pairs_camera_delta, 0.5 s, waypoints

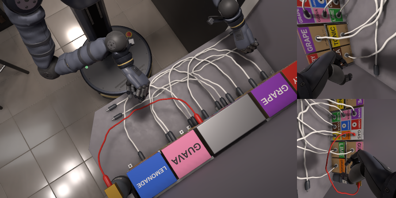R -49 -5 943, -21 80 56, 92 36 -17, 14, tips 15 26 124, 15 67 125, 6 43 74, -10 41 66, -21 39 59. L 442 -233 1074, 78 4 63, 1 -100 5, 14, tips 15 -26 124, 15 -68 125, 6 -43 74, -10 -41 66, -22 -39 60. Camera 1117, 0 -20 -98

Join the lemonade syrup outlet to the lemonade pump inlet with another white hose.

R: position x=-101 y=+37 z=+40 rotation rx=+1.1 ry=+4.3 rz=+32.7 grip=+1 thumb thumb_x=+0 thumb_y=+0 thumb_z=+0 index index_x=+0 index_y=+0 index_z=+0 middle middle_x=+0 middle_y=+0 middle_z=+0 ring ring_x=+0 ring_y=+0 ring_z=+0 little little_x=-1 little_y=+0 little_z=+0 | L: position x=-17 y=-46 z=+14 rotation rx=-9.4 ry=-6.8 rz=-23.5 grip=+1 thumb thumb_x=+0 thumb_y=+1 thumb_z=+0 index index_x=+0 index_y=+0 index_z=+0 middle middle_x=+0 middle_y=+0 middle_z=+0 ring ring_x=+0 ring_y=+0 ring_z=-1 little little_x=+0 little_y=+0 little_z=+0
